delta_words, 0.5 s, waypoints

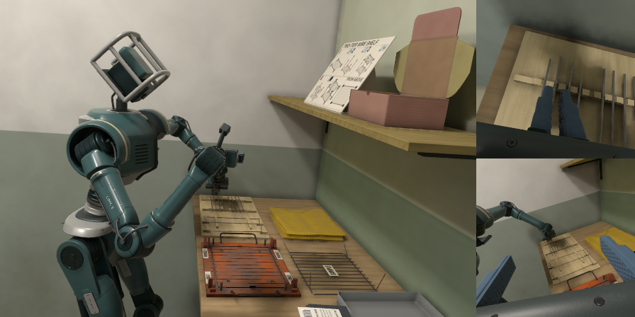R -27 249 1198, 11 9 99, 99 0 -12, 110. L -68 625 1988, -9 75 65, 99 1 13, 10. Base. Camera 691, 2 21 98, 100 -9 0

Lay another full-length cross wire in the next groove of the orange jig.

R right 0 L down 28 away 1 tipnear 2 open 1
